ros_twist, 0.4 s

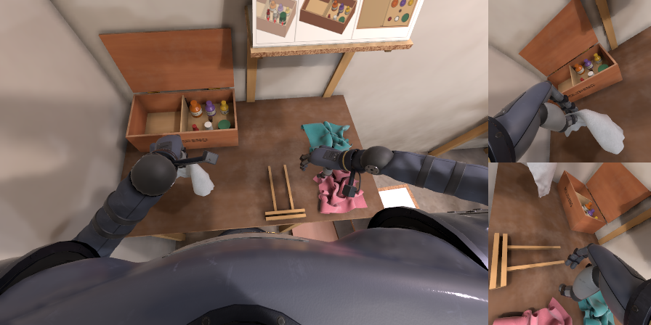R 343 -267 133, 1 1 -100, 65 76 1, 40, tips 15 19 124, 23 74 125, 7 74 125, -10 40 66, -21 39 59. L 368 144 262, 7 1 -100, -98 -16 -7, 0, tips 14 -34 125, 24 -48 125, 6 -49 125, -10 -43 56, -22 -42 51. Base. Head -6 66. Camera 110 -6 781, 41 -4 -91, -10 -100 0

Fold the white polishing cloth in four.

right_twist: {linear: {x: 0.000, y: 0.000, z: 0.000}, angular: {x: 0.00, y: 0.00, z: 0.00}}
right_gripper: {position: 0.040}
right_thumb: {thumb_x: 0.000, thumb_y: 0.000, thumb_z: 0.000}
right_index: {index_x: 0.000, index_y: 0.000, index_z: 0.000}
right_middle: {middle_x: 0.000, middle_y: 0.000, middle_z: 0.000}
right_ring: {ring_x: 0.000, ring_y: 0.000, ring_z: 0.000}
right_little: {little_x: 0.000, little_y: 0.000, little_z: 0.000}
left_twist: {linear: {x: 0.000, y: 0.000, z: 0.000}, angular: {x: 0.00, y: 0.00, z: 0.00}}
left_gripper: {position: 0.000}
left_thumb: {thumb_x: 0.000, thumb_y: 0.000, thumb_z: 0.000}
left_index: {index_x: 0.000, index_y: 0.000, index_z: 0.000}
left_middle: {middle_x: 0.000, middle_y: 0.000, middle_z: 0.000}
left_ring: {ring_x: 0.000, ring_y: 0.000, ring_z: 0.000}
left_little: {little_x: 0.000, little_y: 0.000, little_z: 0.000}
cmd_vel: {linear: {x: 0.000, y: 0.000}, angular: {z: 0.000}}
head: {pan: 0.00, tilt: 0.00}
